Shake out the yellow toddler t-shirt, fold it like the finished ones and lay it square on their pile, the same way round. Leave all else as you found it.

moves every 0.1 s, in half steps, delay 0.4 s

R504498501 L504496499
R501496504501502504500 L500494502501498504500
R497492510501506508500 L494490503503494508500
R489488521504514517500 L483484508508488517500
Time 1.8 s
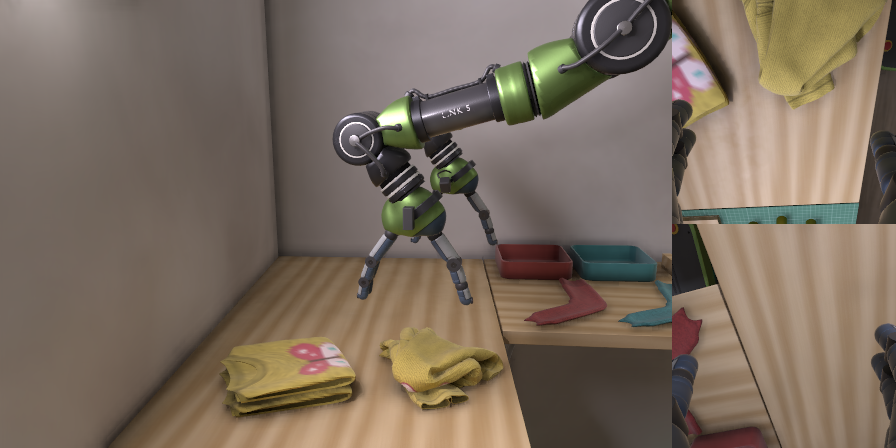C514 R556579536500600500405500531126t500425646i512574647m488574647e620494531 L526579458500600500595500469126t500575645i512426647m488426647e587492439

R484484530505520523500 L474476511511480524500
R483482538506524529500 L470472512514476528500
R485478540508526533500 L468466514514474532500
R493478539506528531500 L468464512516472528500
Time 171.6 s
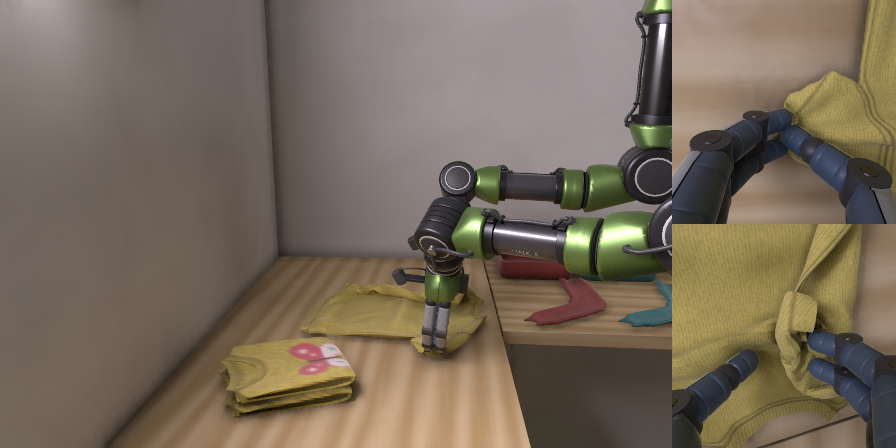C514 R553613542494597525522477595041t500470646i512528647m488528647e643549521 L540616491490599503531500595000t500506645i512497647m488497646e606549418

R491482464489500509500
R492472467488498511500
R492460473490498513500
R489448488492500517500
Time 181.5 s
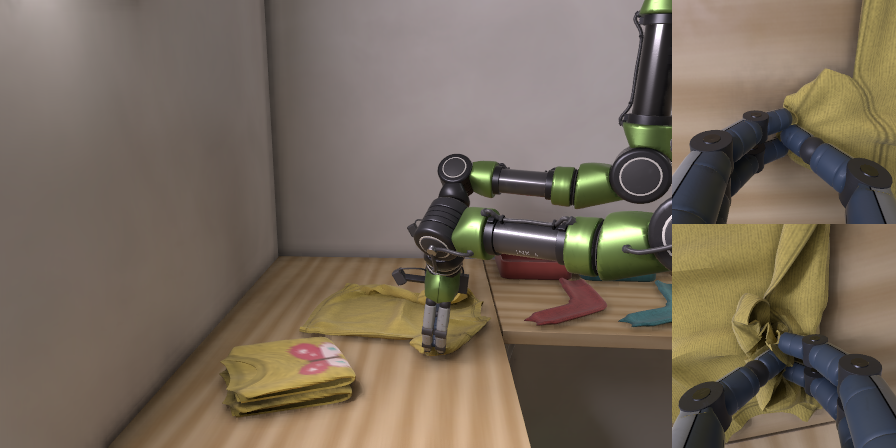C514 R553610547492600506530497595000t500494646i512504647m488504647e640549522 L540616491490599503531500595000t500506645i512497647m488497646e606549418

R502498470510496499500
R502500470510496499500
R502506470510496497500
R504508470510496497500
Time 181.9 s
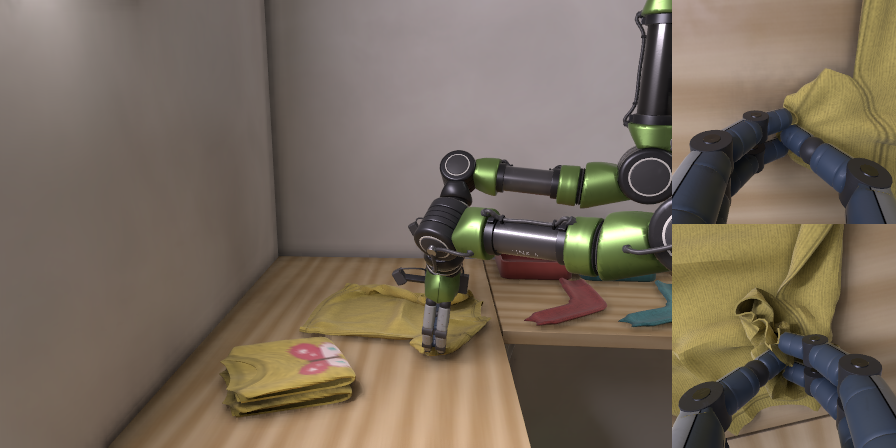C514 R553608544492599511528491596000t500494646i512504647m488504647e642549521 L540616491490599503531500595000t500506645i512497647m488497646e606549418

R504512470510496497500
R504514472510498497500
R504514472510498497500
R501516474508498499500
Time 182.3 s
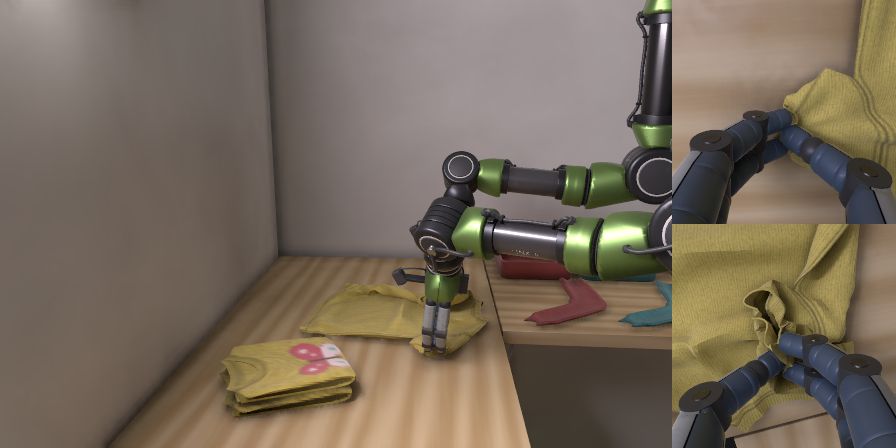C514 R553608539493598517526486595000t500494646i512504647m488504647e644549521 L540616491490599503531500595000t500506645i512497647m488497646e606549418

R501518476506498499500
R501518478506500499500
R500516482506500499500
R502514486
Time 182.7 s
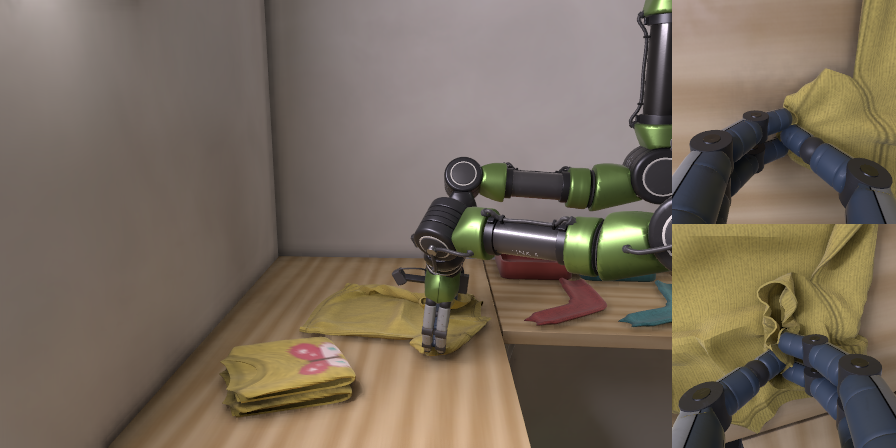C514 R554611535494597522525480595000t500494646i512504647m488504647e645549521 L540616491490599503531500595000t500506645i512497647m488497646e606549418

hold
hold
hold
hold
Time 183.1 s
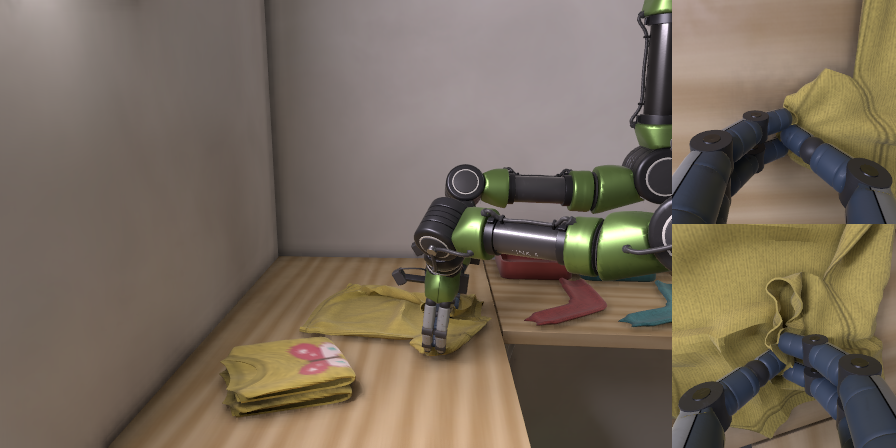C514 R553614532495596526524476594000t500494646i512504647m488504647e646549521 L540616491490599503531500595000t500506645i512497647m488497646e606549418

R499500496498500500500t500530480i500476486
R497500496494500501500t500520487i500485491m500485491
R495498493492500501500t500501496i500502497m500502497
R497498494490500501500t500487500i500514500m500514500
R497498494490500501500t500484501i500516500m500516500
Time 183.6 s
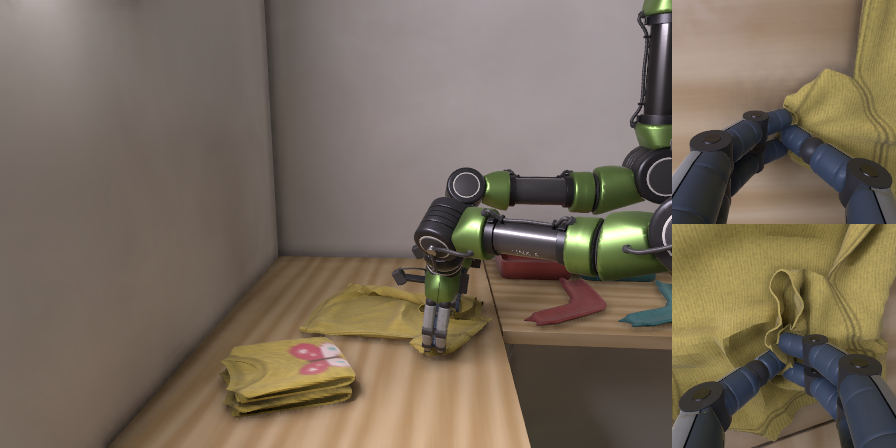C514 R554614531495596526524476594000t500494646i512504647m488504647e646549521 L540616491490599503531500595000t500506645i512497647m488497646e606549418

R497500494490500501500t500483502i500516501m500517501
R497500494492500501500t500493501i500507501m500507501
R497500494492500501500i500502500m500502500
R497498496
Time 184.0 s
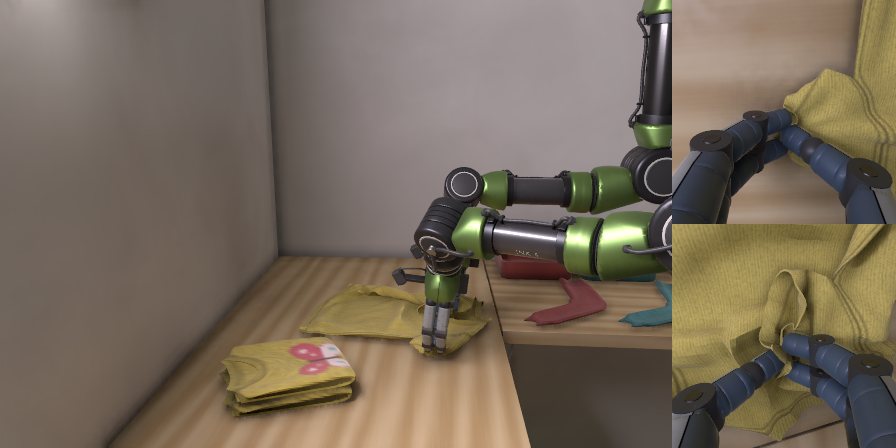C514 R553614530495597522524480595004t500489644i512510646m488510646e645549521 L540616491490599503531500595000t500506645i512497647m488497646e606549418

Rt500505498i500496499m500496499
R500498498498500500500t500509497i500493498m500494498
hold
Rt500504499i500497499m500497499
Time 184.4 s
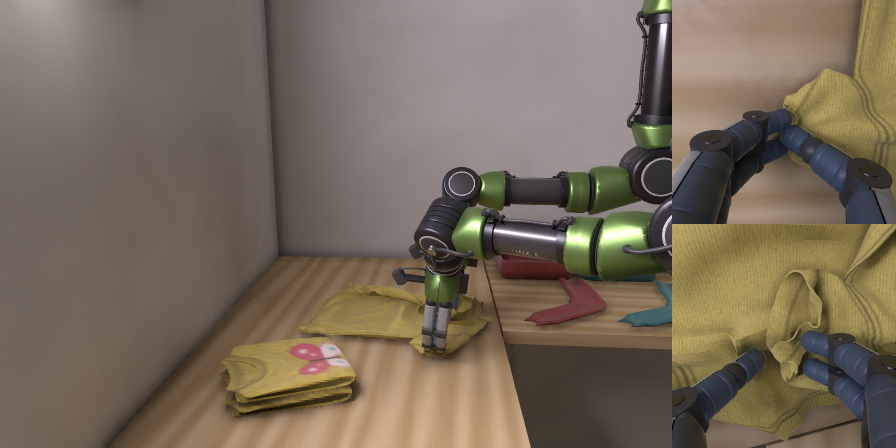C514 R552615529494598517524485596026t500478646i512521646m488521647e644549521 L540616491490599503531500595000t500506645i512497647m488497646e606549418

Rt500500501
Rt500498501i500501501m500501501
R497500496498500502500t500497501i500502501
R493500493496500501500t500498501
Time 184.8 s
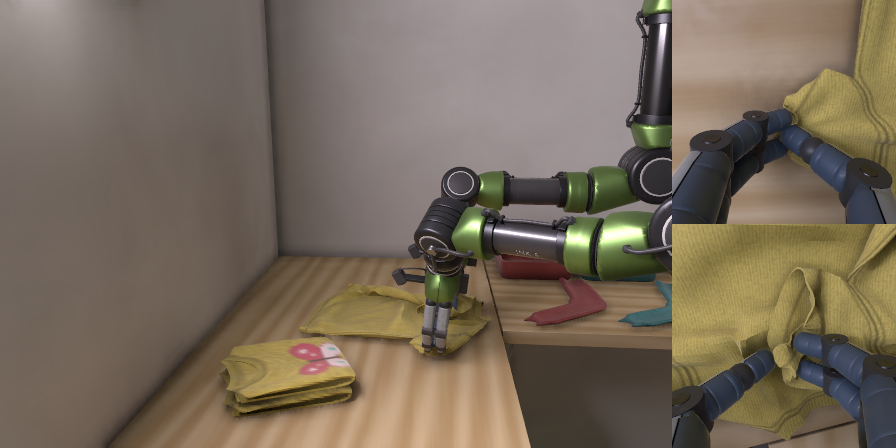C514 R552614529495599516524486596013t500486643i512515645m488516645e644549521 L540616491490599503531500595000t500506645i512497647m488497646e606549418

R487500488494500501500t500498501m500501501
R484500484490500501500t500495501i500504501m500503501
R481500479488500500500
R481500479488500500500
R481496477488500502500
R481494479489500505500
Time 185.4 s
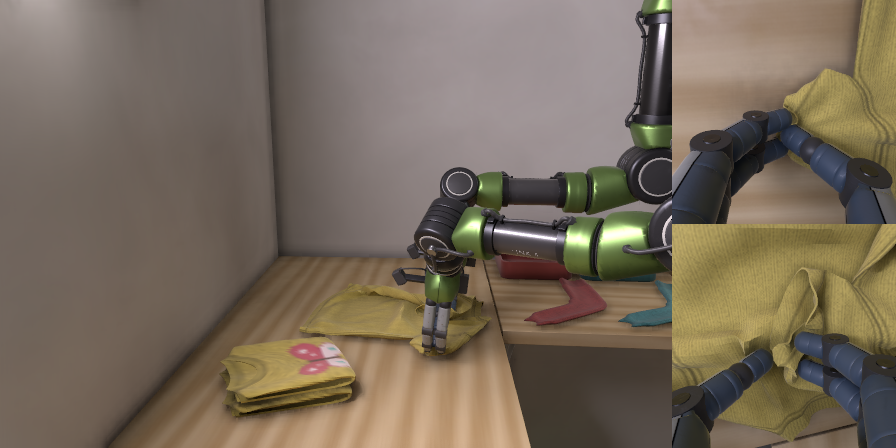C514 R550615528494599514524488596017t500483645i512516646m488517646e642549521 L540616491490599503531500595000t500506645i512497647m488497646e606549418

R483484478491500507500
R484472482494500511500
R485458492498502516500
R489450507501502520500
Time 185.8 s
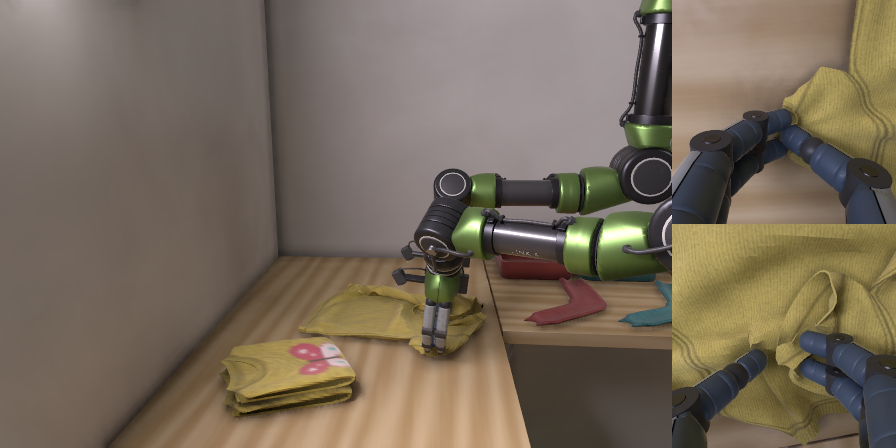C514 R548615525494599508524493597023t500479645i512520647m488519647e640549522 L540616491490599503531500595000t500506645i512497647m488497646e606549418

R490440529505502525500
R492436545506504527500
R496450542
R498468528502502512500
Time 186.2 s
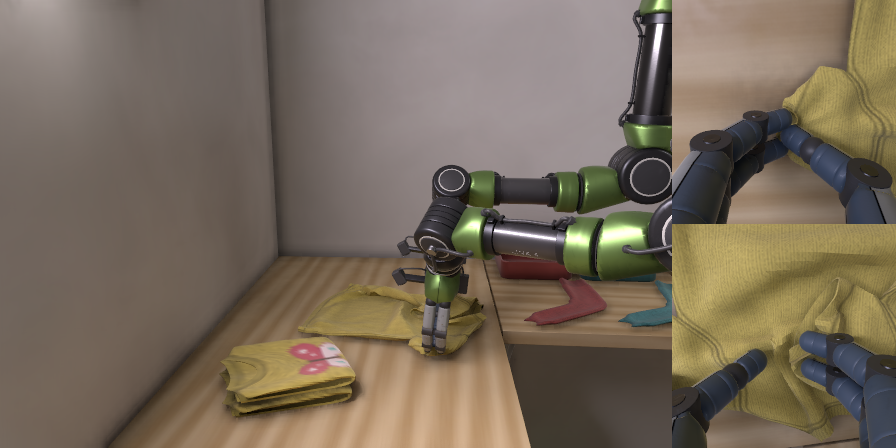C514 R545611522489599504525498597024t500479645i512520647m488520647e640549522 L540616491490599503531500595000t500506645i512497647m488497646e606549418

hold
hold
hold
hold
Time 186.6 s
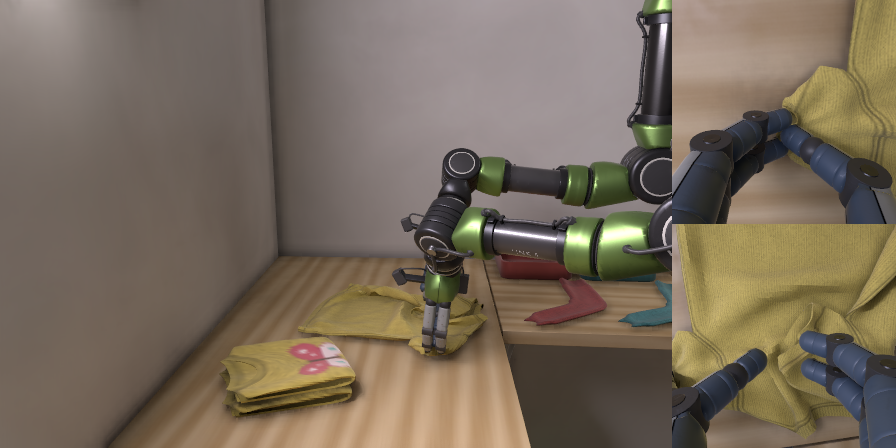C514 R543602528476597507526500596024t500479645i512520647m488520647e644549521 L540616491490599503531500595000t500506645i512497647m488497646e606549418

R499478524503502508500t500492500i500508500m500508500
R495458550506502517500t500484500i500516500m500517500
R492442574507502523500t500478500i500522500m500522500
R489438583507502523500
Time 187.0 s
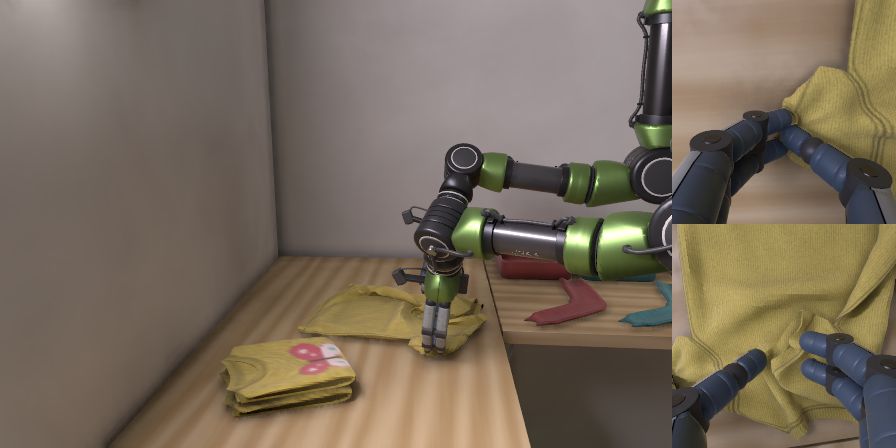C514 R542601529474596507526500596024t500479645i512520647m488520647e645549520 L540616491490599503531500595000t500506645i512497647m488497646e606549418

R488438593507502523500
R485438599507500523500
R483440609507500523500t500499500
R483444613507500521500
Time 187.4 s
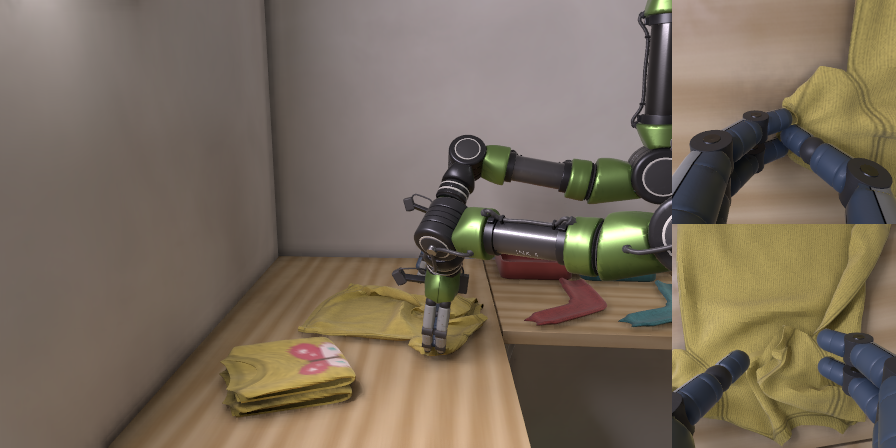C514 R541593539465593510527500596062t500459645i512539647m488539647e646549520 L540616491490599503531500595000t500506645i512497647m488497646e606549418

R486452603508500519500
R489462583506500515500
R493476554
R498486528
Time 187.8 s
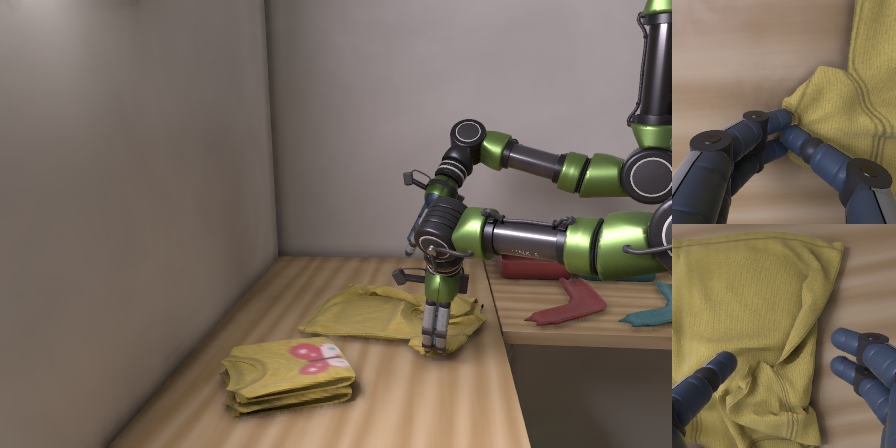C514 R538584555453588513527501596069t500456645i512542647m488542647e642549521 L540616491490599503531500595000t500506645i512497647m488497646e606549418

R501492510502502502500
hold
hold
hold
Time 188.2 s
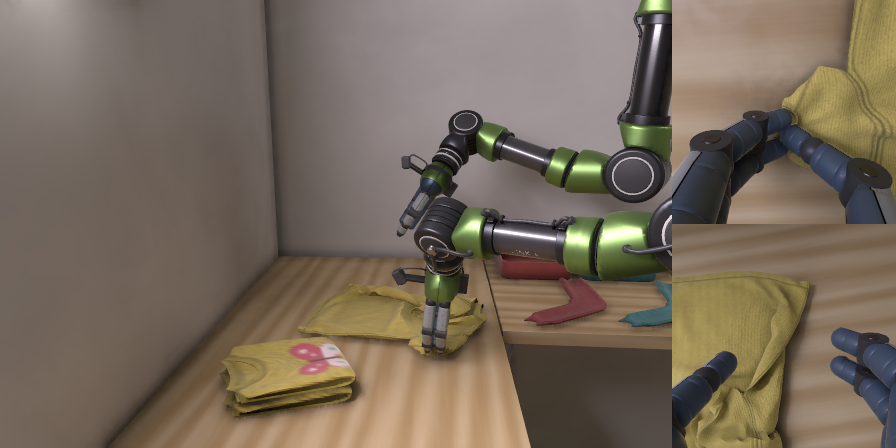C514 R536579566448584515527500596069t500456645i512543647m488542647e638549524 L540616492490599503531500595000t500506645i512497647m488497646e606549418

R500500498
R500504498 L502498498
R500512498e498512502 Le500512500
R502522498e498524502 Le502524498
R502532498e498536502 Le502536498
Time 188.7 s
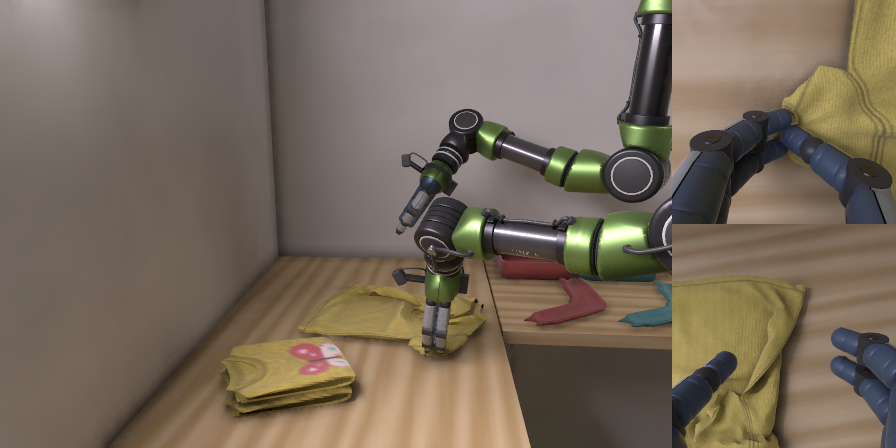C514 R536579566448584515528500596069t500456645i512543647m488542647e638549524 L540616491490599503531500595000t500506645i512497647m488497646e606549418

R502538498e498542502 Le502544498
R502544500e498548502 Le500548500
R502548500e498552502 Le500552500
R502548500e498552502 Le500552500
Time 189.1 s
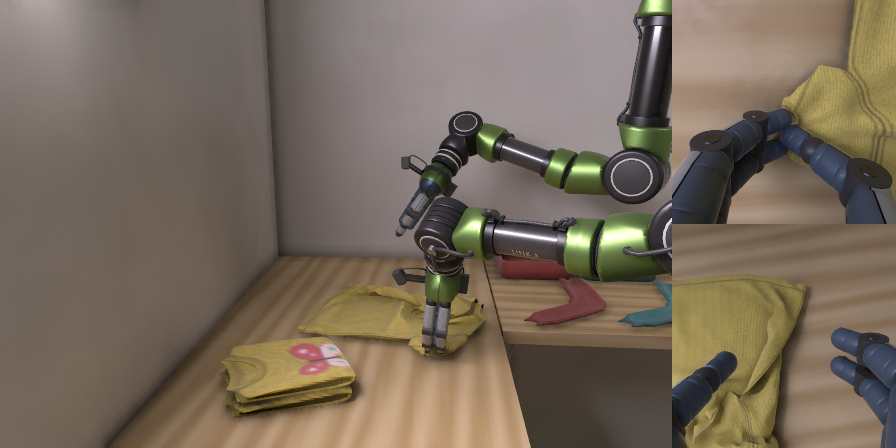C514 R536581566448584515528500596069t500456645i512543647m488542647e638550524 L540616491490599503531500595000t500506645i512497647m488497646e606550418

R500546498e498550502 Le498550502
R500542498e498544502 Le498544502
R500534498e498536500 Le498536502
R502524498e500526500 L500500500
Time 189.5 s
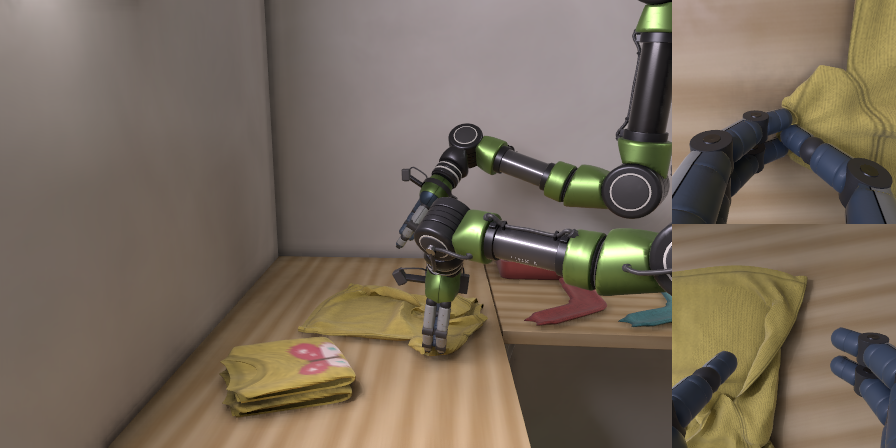C514 R536589566448584515528500596069t500456645i512543647m488542647e638559524 L540616491490599503531500595000t500506645i512497647m488497646e606559417

R502514498
hold
hold
hold
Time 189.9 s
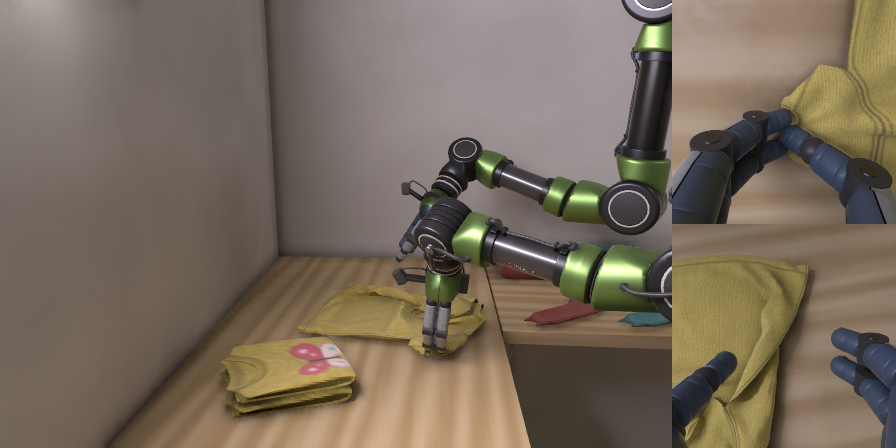C514 R536595566448584515528500596069t500456645i512543647m488542647e638564524 L540616491490599503531500595000t500506645i512497647m488497646e606565417

hold
R489502505499502496500t500504500i500497500m500497500
R474504513497506492500t500512500i500488500m500488500
R454508524494512485500t500512500
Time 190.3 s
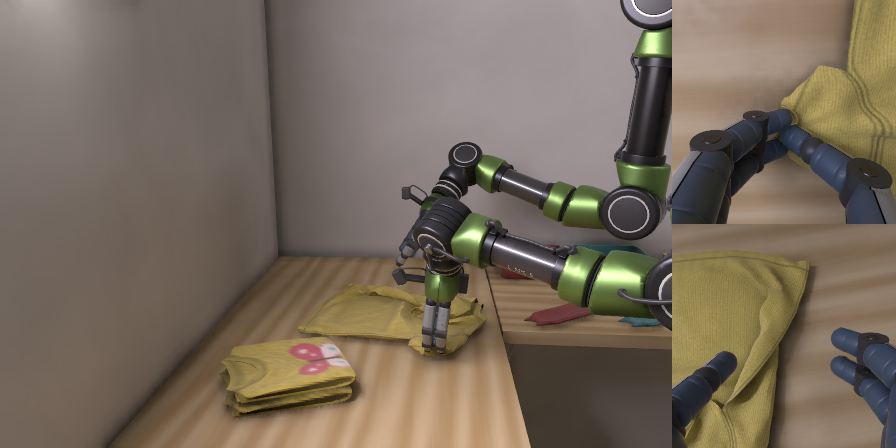C514 R536596566448584515528500596069t500456645i512543647m488542647e638566524 L540616492490599503531500595000t500506645i512497647m488497646e606566418

R439512532490516481500t500512500i500488500m500488500
R428514537489520478500t500511500i500488500m500489500
R424514538489522476500t500508499i500494499m500494499
R424514538489522476500t500502500i500497500m500497500
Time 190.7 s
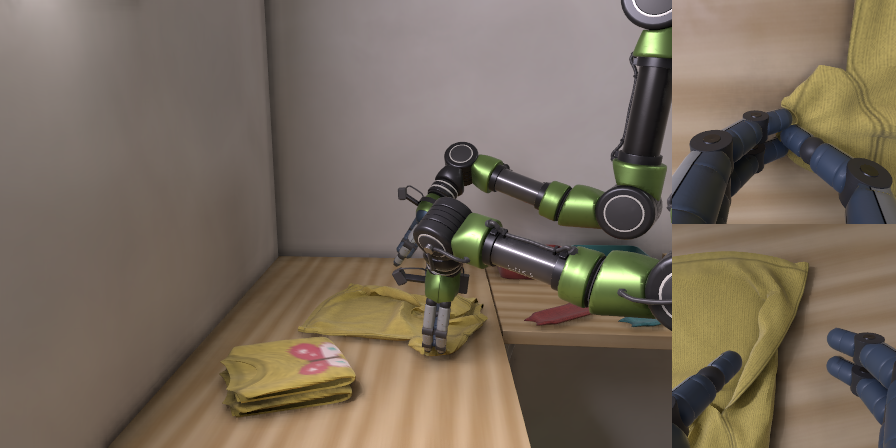C514 R533597568451586516530500595053t500465645i512535647m488534647e634566527 L540616492490599503531500595000t500506645i512497647m488497646e606566418

R422512540489522476500t500505499i500496499m500495499
R422514540489522476500t500515495i500488497m500488497
R424514538491520477500t500503500i500498500m500497500
R435512534492518481500t500510497i500492498m500492498
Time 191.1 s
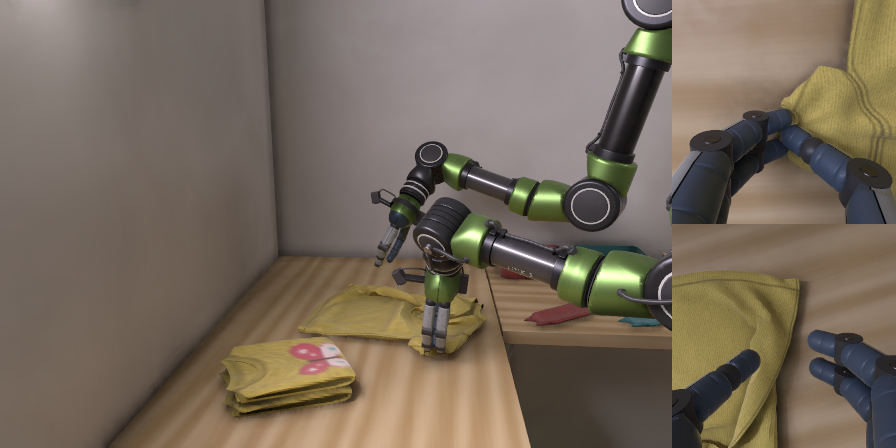C514 R523600573463592515540501592034t500474645i512525646m488526646e624564533 L540616492490599503531500595000t500506645i512497647m488497646e606566418

R448508525494514485500t500493503i500505502m500505502
R470504516t500494502
R485500508
R496498501498502498500
